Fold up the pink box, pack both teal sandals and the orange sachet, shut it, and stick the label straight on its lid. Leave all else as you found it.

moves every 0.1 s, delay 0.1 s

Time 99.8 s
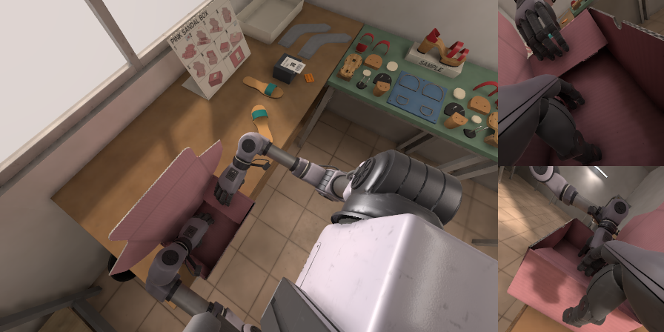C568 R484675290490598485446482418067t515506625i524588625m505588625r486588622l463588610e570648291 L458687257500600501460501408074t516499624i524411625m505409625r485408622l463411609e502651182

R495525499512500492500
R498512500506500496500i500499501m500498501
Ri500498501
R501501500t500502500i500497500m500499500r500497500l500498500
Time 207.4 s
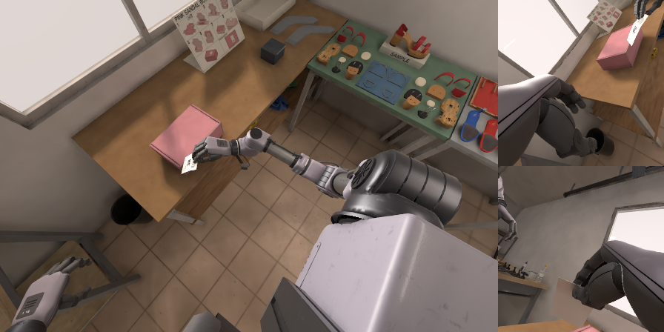C568 R450658321416547473450413504000t515540624i521551624m505551625r489550620l472549610e572646296 L387642226491599512527514405052t515487624i523420625m505420625r486419621l465419609e453637154

hold
hold
R491502523500507501500
R482503546500514501500
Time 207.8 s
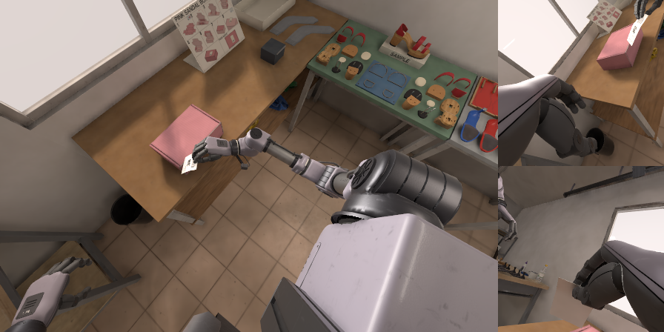C569 R449658324415547476451413506000t515540624i521551624m505551625r489550620l472549610e570645297 L387642226491599512527514405052t515487624i523420625m505420625r486419621l465419609e452637154

R478503556500517501500
R479504554500517501500
R479505553500518501500
R478504554500518502500
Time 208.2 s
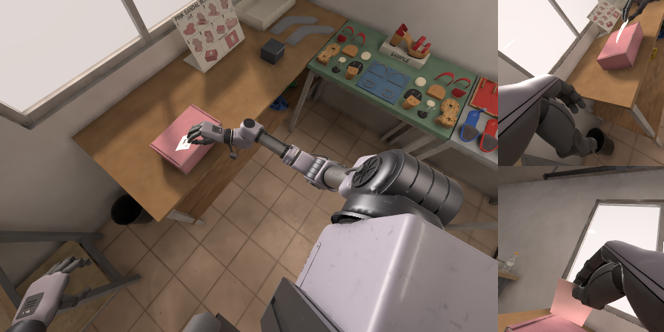C568 R441660346411545494454413517000t515540624i521551624m505551625r489550620l472549610e562644303 L387642226491599512527514405052t515487624i523420625m505420625r486419621l465419609e453637154

R478504555500518502500
R480504551501517501500i499488495
R487502532501511500500
hold
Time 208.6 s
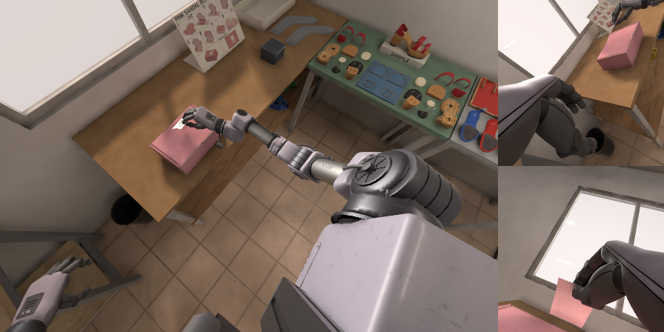C568 R431661369411543517462411527000t515540624i521550624m505551625r489550620l472549610e547640311 L387642226491599512527514405052t515487624i523420625m505420625r486419621l465419609e453637154

R500501500
hold
R500502500
R499510501499500500500
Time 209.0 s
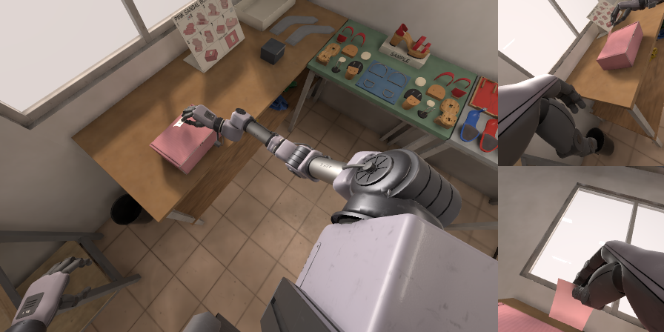C568 R431662369412543518462411527000t515540624i521550624m505551625r489550620l472549610e546639311 L387642226491599512527514405052t515487624i523420625m505420625r486419621l465419609e453637154

R499519501
R500519500
R502516499
R505514497499500500500
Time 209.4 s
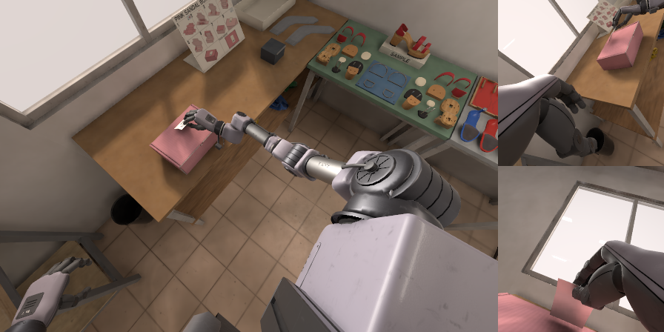C568 R432669369412543517462412528000t515540624i521550624m505551625r489550620l472549610e543638312 L387642226491599512527514405052t515487624i523420625m505420625r486419621l465419609e453637154

R507514495498500498500
R507515495497500497500
R506515496497500496500
R504514497497500496500
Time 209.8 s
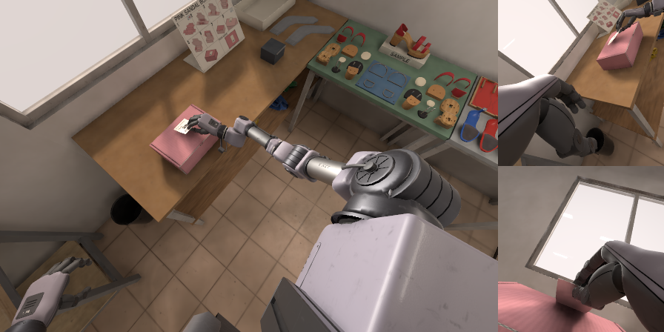C568 R434676367413547516459414531000t515540624i521550624m505551625r489550620l472549610e544639311 L387642226491599512527514405052t515487624i523420625m505420625r486419621l465419609e453637154

R503512498497500496500
R502507499
hold
R501501500500500499500
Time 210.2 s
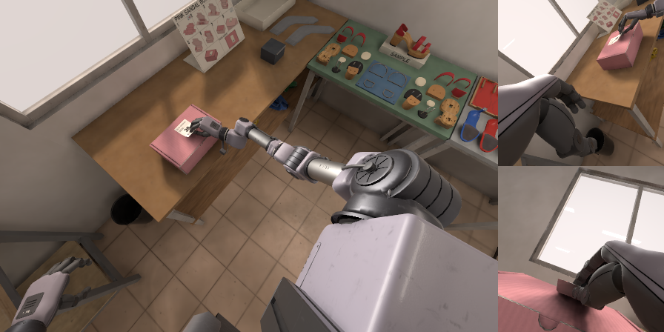C568 R435679367415551515456417533000t515540624i521550624m505551625r489550620l472549610e545640310 L387642226491599512527514405052t515487624i523420625m505420625r486419621l465419609e453637154

hold
hold
Rt502511496i499491495m500496498
Rt501504499i500497499m500499500
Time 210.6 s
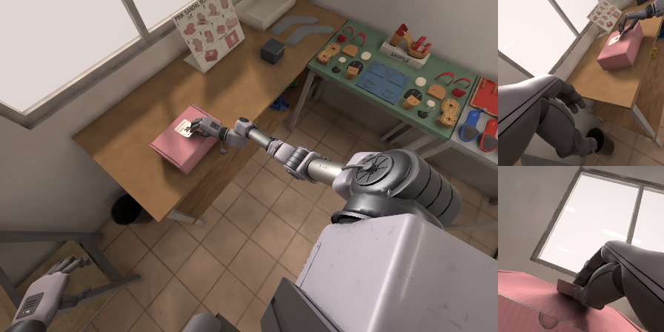C568 R435679367415551514455417533000t515540624i521550624m505551625r489550620l472549610e545640310 L387642226491599512527514405052t515487624i523420625m505420625r486419621l465419609e453637154

Rt500499500i500501500m500501500
Rr500501500l500501500
R500500500t500499500i500501500r500502500l500502500
Rt500499500i500501500m500501500r500502500
